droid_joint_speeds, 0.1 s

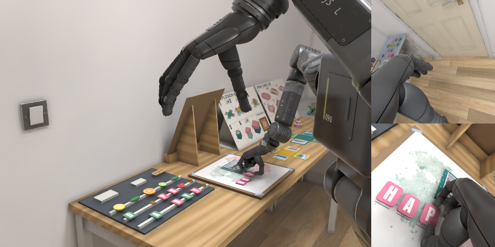R joints 56 104 -128 121 -20 -42 135, 143 -519 23, 0 1 -100, 76 -64 -1, 21, tips 16 22 107, 17 70 108, 6 45 63, -10 43 56, -22 42 51. L joints 94 59 -49 112 79 -107 46, 417 284 495, 0 0 -100, -100 0 0, 96, tips 15 12 123, 21 -106 124, 4 -106 125, -13 -107 122, -28 -104 102. Torso joints 385. Base. Camera 473 798 609, -4 -96 -27, -100 5 0

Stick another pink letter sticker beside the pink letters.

[0.06, -0.27, -0.16, -0.12, 0.12, -0.25, 0.27, 0.94, 0.000, 0.000, 0.000, 0.000, 0.000, 0.000, 0.000, 0.000, 0.000, 0.000, 0.000, 0.000, 0.000, 0.000, 0.000, 0.00, -0.01, 0.00, 0.00, 0.00, 0.00, 0.00, 0.00, 0.000, 0.000, 0.000, 0.000, 0.000, 0.000, 0.000, 0.000, 0.000, 0.000, 0.000, 0.000, 0.000, 0.000, 0.000, 0.000, 0.000, 0.000, 0.00]
